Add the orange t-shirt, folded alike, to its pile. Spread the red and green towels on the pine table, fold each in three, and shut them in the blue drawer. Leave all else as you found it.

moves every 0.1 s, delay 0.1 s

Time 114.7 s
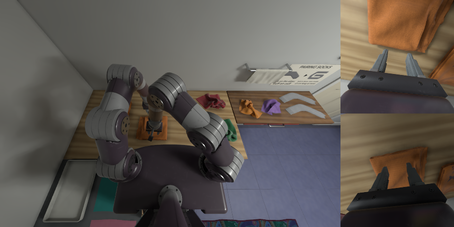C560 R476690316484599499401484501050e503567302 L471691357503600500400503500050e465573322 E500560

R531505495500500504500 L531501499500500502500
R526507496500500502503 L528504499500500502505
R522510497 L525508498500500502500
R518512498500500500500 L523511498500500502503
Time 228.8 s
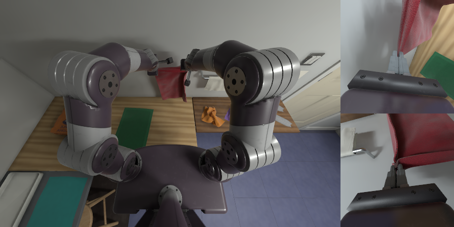C560 R525615388501571571400500501007e540541288 L479615389501571570499570429004e461543289 E500560

hold
L500501498501500500500
hold
hold
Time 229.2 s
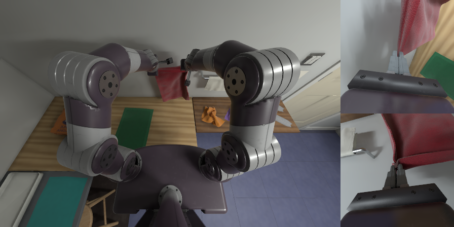C560 R525615388501571571400500501007e540541288 L480615389501571571499571429004e461543289 E500560

L499500499
hold
R500500499
hold
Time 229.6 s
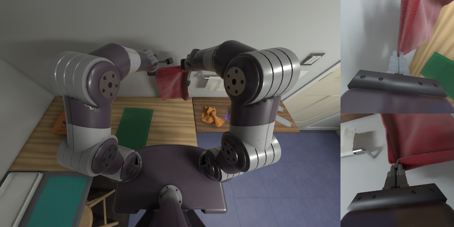C560 R525615388501571571400500501007e540541288 L479615389501571571499571429004e461543289 E500560

hold
hold
hold
hold
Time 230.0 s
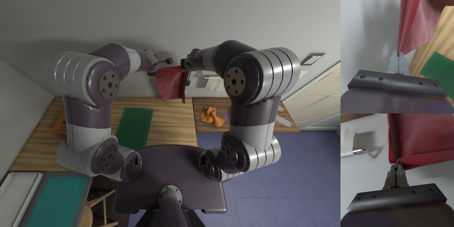C560 R525615388501571571400500501007e540541288 L479615389501571571499571429004e461543289 E500560

hold
hold
hold
hold
